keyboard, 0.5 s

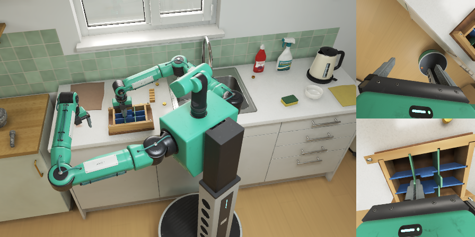R -358 1334 1418, 0 100 0, 99 0 16, 3. L -526 1152 1108, 0 100 0, 78 0 63, 110. Base. Camera 1408, -1 70 72, 100 2 0

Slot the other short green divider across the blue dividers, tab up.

R> f8 s1 x3
